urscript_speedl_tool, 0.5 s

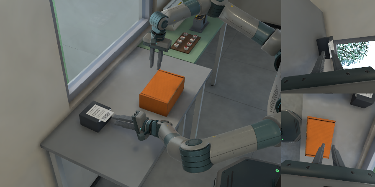R 77 1028 1386, -4 100 1, -90 -4 44, 28. L -111 1155 1125, -83 26 49, -23 -97 13, 25. Base. Camera 1236, 0 66 75, 100 0 0

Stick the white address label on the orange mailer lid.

speedl(in_tool([-0.001, 0.001, 0.000, 0.00, 0.00, 0.00]), a=5) # right
rq_move(200) # right
speedl(in_tool([-0.001, 0.000, 0.004, 0.00, 0.00, 0.00]), a=5) # left
rq_move(205) # left
set_base([0.000, 0.000, 0.000])
